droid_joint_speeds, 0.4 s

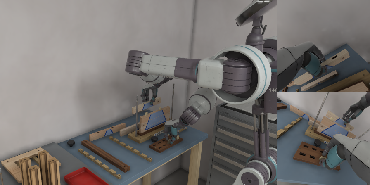R joints 71 31 -110 122 11 -95 118, 473 -10 42, 11 0 -99, 97 -24 10, 7, tips 21 38 154, 24 78 155, 9 54 93. L joints 98 11 -112 84 48 -63 93, 760 -137 173, 2 -1 -100, -100 -1 -2, 13, tips 21 -42 152, 29 -75 154, 6 -76 154. Torso joints 556. Base. Camera -467 1262 894, 65 -68 -33, -72 -70 3

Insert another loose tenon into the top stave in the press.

[0.00, 0.00, 0.00, 0.00, 0.00, 0.01, 0.00, 0.94, 0.000, 0.000, 0.000, 0.000, 0.000, 0.000, 0.000, 0.000, 0.000, 0.16, 0.20, 0.02, 0.60, 0.00, -0.27, 0.20, 1.00, 0.000, 0.000, 0.000, 0.000, 0.000, 0.000, 0.000, 0.000, 0.000, 0.001, 0.000, 0.000, 0.000]
